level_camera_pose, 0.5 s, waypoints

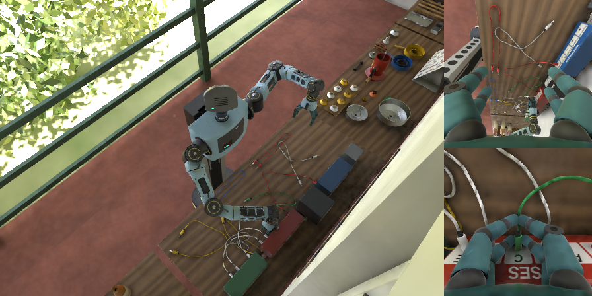R 186 1750 558, 0 100 0, 70 0 72, 0, tips 19 -6 131, 19 5 131, -19 11 131, -19 -11 130. L 405 1457 1100, -15 96 -22, 83 0 -56, 88, tips 19 52 131, 19 -52 131, -19 -52 131, -19 52 131. Base. Camera 2594, -4 85 53, 100 5 0
R546938389500600500570500572000t500500500i500500500m500500500r500500500 L601864525485596478583500444088t500500500i500500500m500500500r500500500 B500500500

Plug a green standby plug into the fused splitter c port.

R546936390500600499570500572023t500485501i500515501m500509501r500491501 L602864525485596478583500444088t500500501
